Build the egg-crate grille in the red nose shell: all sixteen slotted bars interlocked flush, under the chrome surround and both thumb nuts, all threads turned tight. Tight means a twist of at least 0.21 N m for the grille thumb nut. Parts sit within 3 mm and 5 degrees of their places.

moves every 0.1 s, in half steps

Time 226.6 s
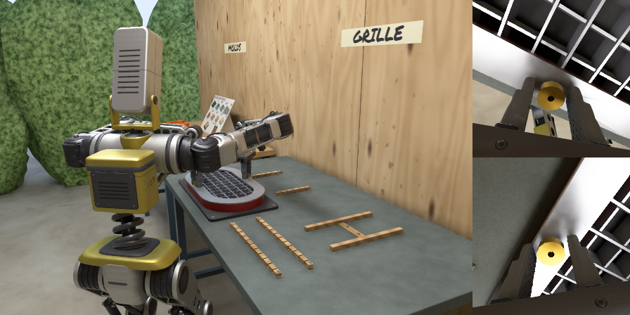C515 R510629632500600500468500405036e538561567 L458629611500600500569500428036e387569621

R500500502500394500500 L500500500500390500500
R500500500500392500500 L500500500500390500500
R500500500500392500500 L500500500500390500500
R500500500500394500500e500500500 L500500500500390500500
R500500500500394500500 L500500500500388500500
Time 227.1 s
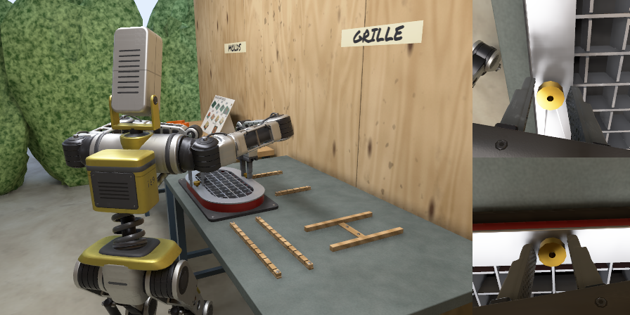C515 R510629632500600500563500422036e539562567 L458629611500600500597500523036e387568621

R500500500500394500500 L500500500500388500500
R500500500498400500500 L500500500500398500500
R500500500498438500500 L500500500500436500500
R500500500500478500500 L500500500500476500500
hold
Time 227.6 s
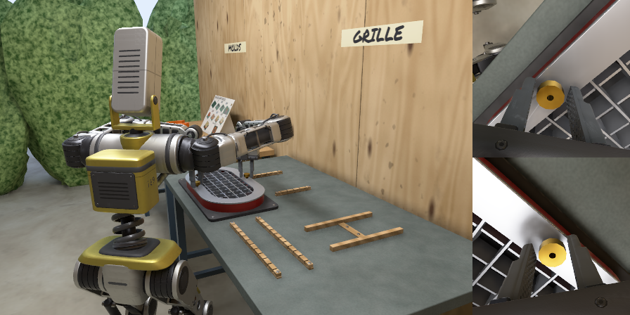C515 R510629632500600500598500479036e539564567 L458629611500600500559500581036e387567621

R500500500500500500464 L500500500500500500464
hold
hold
hold
R500500500500508500500 L500498502500508500500
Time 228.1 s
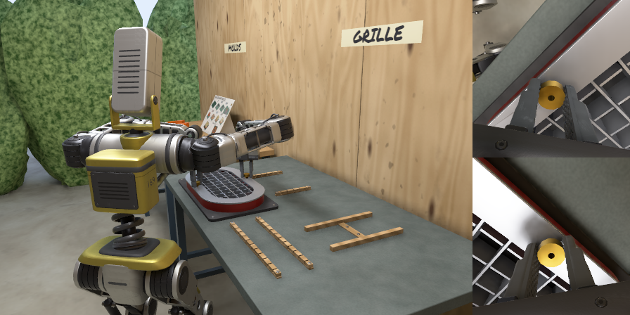C515 R510629632500600500598500479027e539564567 L458629611500600500559500581025e387567621

R500500500500546500500 L500498502500548500500
R500500500500584500500e498488500 L500498502500588500500
R500500500500602500500 L500498502500606500500
R498500500500606500500 L502498502500610500500
R498500502500608500500 L502498502500612500500
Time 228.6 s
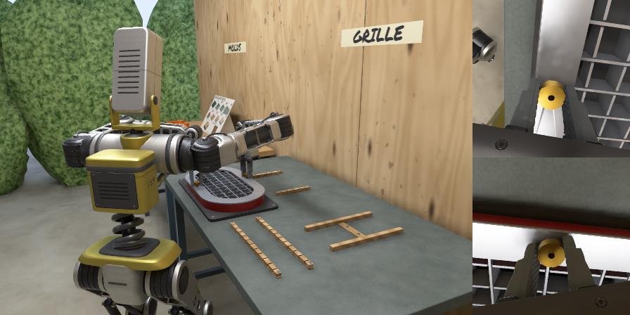C515 R510629632500600500559500419027e539562567 L458629611500600500598500519025e387568621

R498500502500608500500 L502498502500612500500
R498500502500606500500 L502498502500612500500
R498500502500606500500e498490500 L502498502500610500500
R498500502500606500500 L502498502500610500500
R498500502500606500500 L502498502500612498500
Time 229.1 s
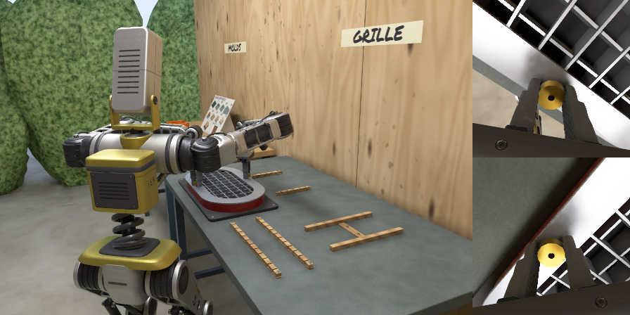C515 R510629632500600500463500407027e538561567 L458629611499600500565500424025e387569621

R498500502500608500500 L502498502500612498500
R498500502500608500500e495488503 L502498500500610500500
R500498502500606500500 L502498500500610500500
R500498502500606500500 L502498500500612500500
R500498502500608500500 L502498500500612500500
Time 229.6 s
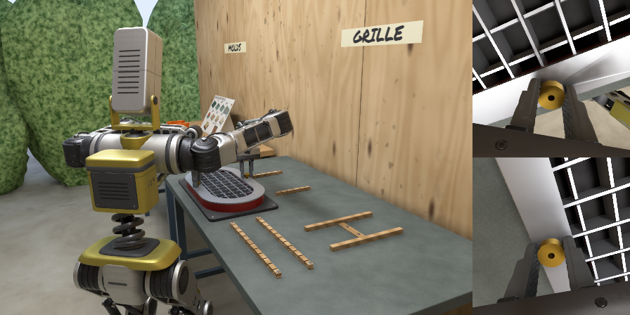C515 R510629632500600500402500481027e538559567 L458629611500600500467500406025e387570621

R500498502500608500500 L502498500500612500500
R500498502500606500500e495488503 L502498500500610500500
R500498502500606500500 L502498500500610500500
R500498502500608500500 L502498500500612500500
R500498502500608500500 L502498500500612500500
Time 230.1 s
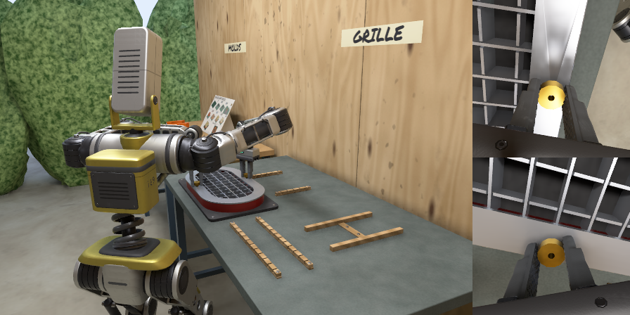C515 R510629632500600500432500573027e537557567 L458629611500600500402500481025e387571621

R500498502500606500500 L502498500500612500500
R500498502500606500500e493486505 L500498500500610500500
R500498502500606500500 L500498500500610500500
R500498502500608500500 L500498500500612500500
R500498502500608500500 L500498500500612500500
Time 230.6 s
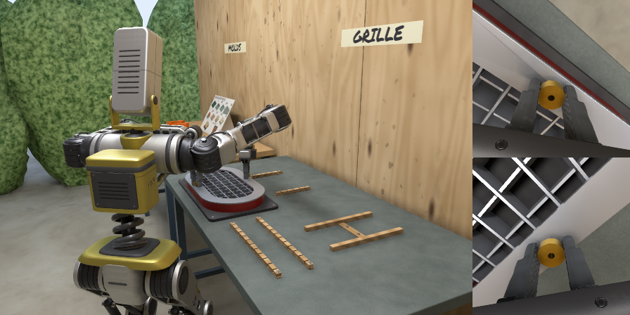C515 R510629632500600500526500597027e536554568 L458629611500600500434500575025e386572621

R500498502500600500500 L500498500500604500500
R500498500500562500500 L500498500500564500500
R500498500500522500500 L500498500500522500500
hold
hold
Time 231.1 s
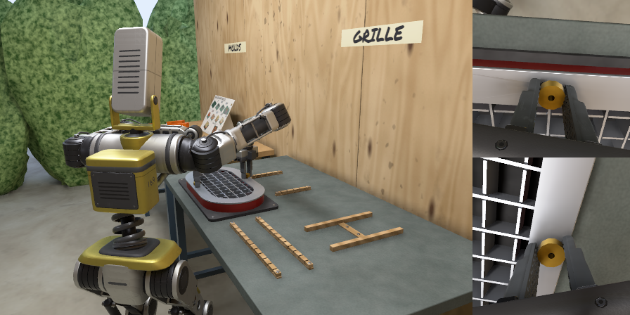C515 R510629632500600500567500574027e536553568 L458629611500600500478500598025e386572621

hold
hold
L500496500
R500496500
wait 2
R500496500500500500510 L500496500500500500511
R500496500500500500509
hold
L500500500
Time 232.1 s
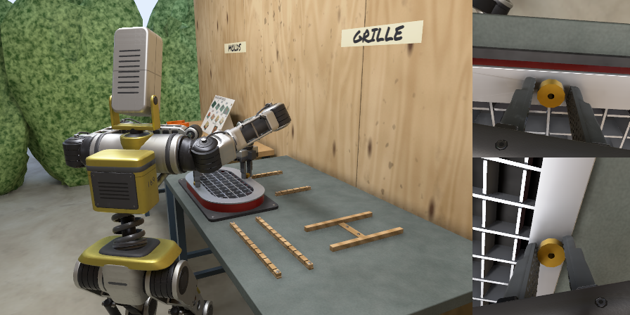C515 R510629632500600500567500574027e536553568 L458628611500600500478500598036e386572621

hold
hold
hold
hold
R500502500500476500500e498496502 L500500500500476500500
R500502500500434500500 L500500500500432500500
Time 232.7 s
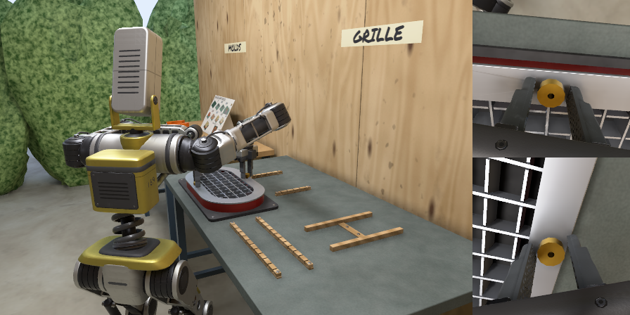C515 R510628632500600500562500579036e536553568 L458628611500600500471500596036e387572621

R500500500500404500500 L500500500500400500500
R500500498498394500500 L500500500500390500500
R500500500500392500500 L500500500500390500500
R500500500500392500500 L498500500500390500500
R500500500500394500500e502504498 L500500500500388500500
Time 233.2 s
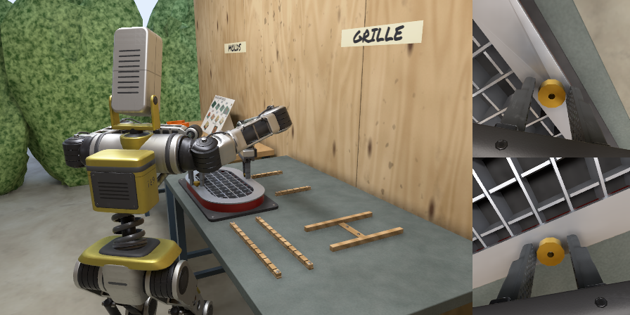C515 R510628632500600500471500596036e537556567 L458629611500600500404500528036e387571621

R500500500500394500500 L500500500500388500500
R500500500500394500500 L500500500500390500500
R500500500500394500500 L500500500500390500500
R500500500500392500500 L500500500500388500500
R500500500500392500500 L500500500500388500500
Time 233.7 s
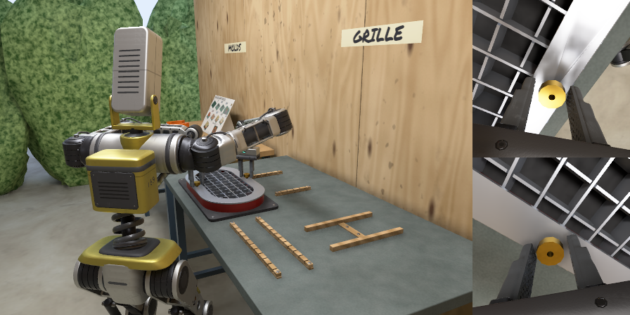C515 R510628632500600500404500527036e538558567 L458629611500600500428500431036e387571621

R500500500500394500500e500502500 L500500500500390500500
R500500500500394500500 L500500500500390500500e498488500
R498500500500392500500 L500500500500388500500
R500500500500394500500 L500498500500388498500
R500500500500394500500 L500500500500390500500
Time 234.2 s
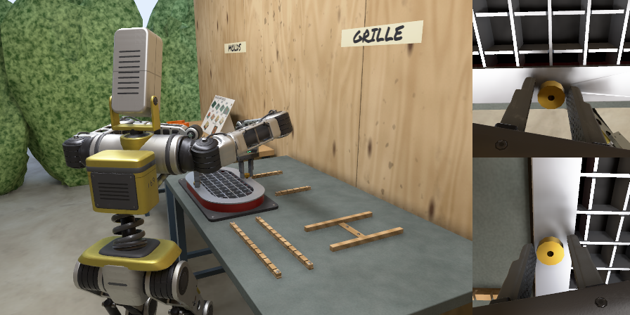C515 R510628632500600500426500433036e538560567 L458628611500600500524500403036e387569621

R500500500500394500500e502502498 L500500500500390500500
R500500500500392502500 L500500500500390500500
R500500500500392500500 L500500500500390500500
R500500500500394500500 L500500500500388500500
R500500500500394500500 L500500500500388500500
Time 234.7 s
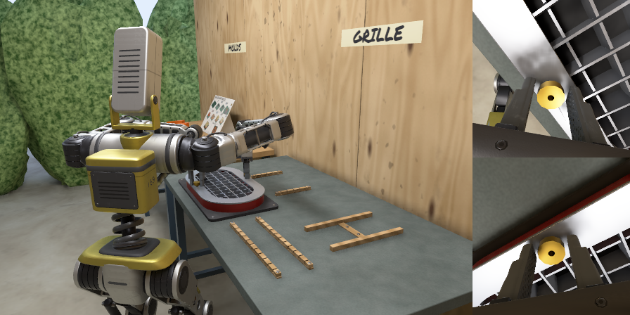C515 R510628632500600500517500402036e539562567 L458629611500600500596500472036e387568621

R500500500500394500500e500502500 L500500500500390500500
R500500500500394500500 L500500500500390500500
R500500500500392500500 L500500500500388500500
R500500498500392500500 L500500500500388500500
R500500500500418500500 L500500500500414500500
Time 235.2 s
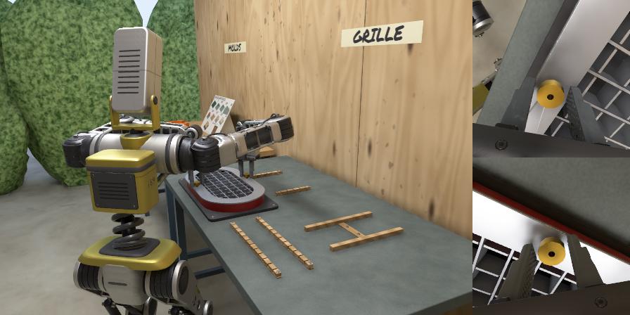C515 R510628632500600500593500462036e539564566 L458629611500600500573500569036e387567621

R500500502500460500500 L500500500500460500500
L500500500500490500500
hold
R500500498500502500464 L500500500500500500464
Re498490502
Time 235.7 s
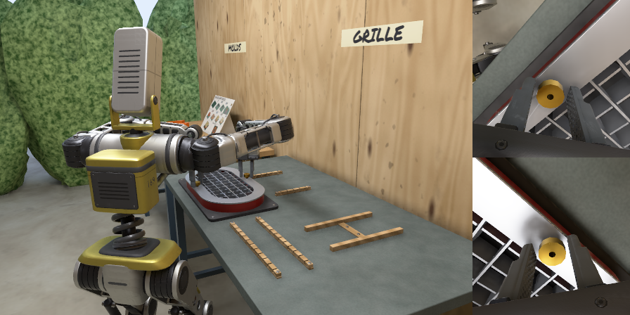C515 R510628632500600500598500479031e539564567 L458629611500600500559500581026e387566621

hold
hold
R500500500500524500500 L500500500500526500500
R500500500500566500500 L500500500500570500500
R500500500500596500500 L500500500500600500500
